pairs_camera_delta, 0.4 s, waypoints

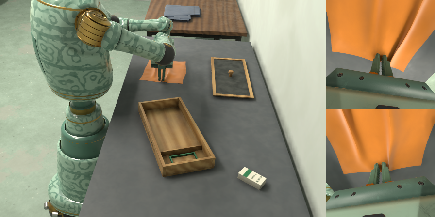R -9 -157 1788, -3 82 57, 100 4 -1, 9. L 2 -282 1969, -3 83 56, -100 -3 0, 7. Base. Camera 897, 2 -82 -57

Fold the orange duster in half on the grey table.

R: position x=+12 y=-17 z=-14 rotation rx=-0.2 ry=+0.0 rz=+0.0 grip=-3 | L: position x=+12 y=-20 z=-12 rotation rx=+0.0 ry=+0.1 rz=-0.1 grip=-3 | base forward=+0 left=+0 turn_left=+0.0
